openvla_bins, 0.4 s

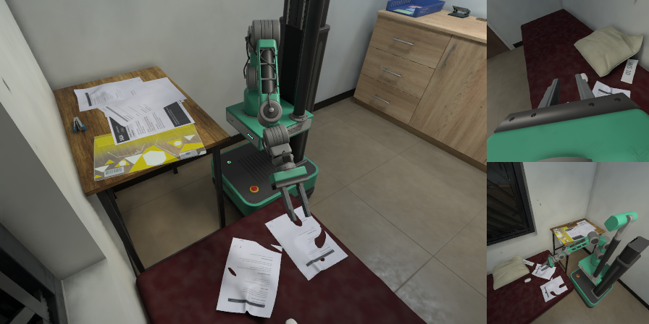R 175 164 841, 26 95 -19, -95 22 -24, 38. Camera 1354, 0 -74 -68

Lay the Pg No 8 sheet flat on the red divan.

90 76 85 127 141 139 87
